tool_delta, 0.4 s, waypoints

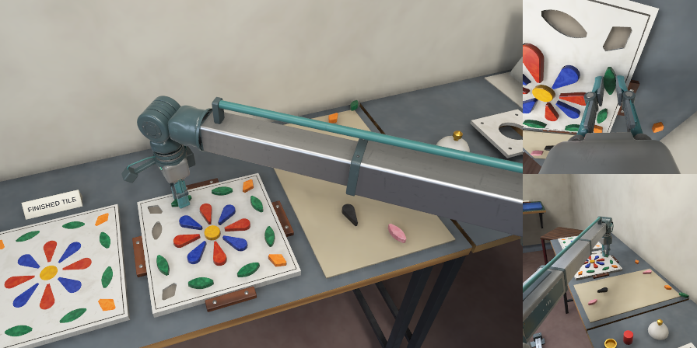R -216 747 691, 0 100 0, -50 0 86, 20. Base. Camera 780, -3 70 71, 100 4 0

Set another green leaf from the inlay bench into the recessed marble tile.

R500500501500500500516
